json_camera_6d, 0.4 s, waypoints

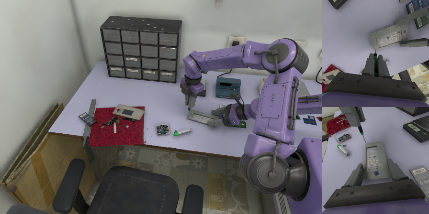R 240 52 1042, -77 20 60, 37 -62 69, 68. L 130 -15 1003, 0 74 67, 61 53 -59, 13. Camera 756, 0 -74 -67
{"right": {"position": [0.240, 0.052, 1.042], "rotation": [-0.516, -0.756, -0.403, 0.373, -0.622, 0.688], "gripper": 0.068}, "left": {"position": [0.130, -0.015, 1.003], "rotation": [0.794, -0.409, 0.450, 0.608, 0.532, -0.589], "gripper": 0.013}}

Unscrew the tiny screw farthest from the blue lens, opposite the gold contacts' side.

{"right": {"position": [0.241, 0.052, 1.042], "rotation": [-0.515, -0.758, -0.401, 0.381, -0.621, 0.685], "gripper": 0.059}, "left": {"position": [0.130, -0.020, 0.999], "rotation": [0.286, -0.641, 0.712, 0.958, 0.193, -0.211], "gripper": 0.000}}
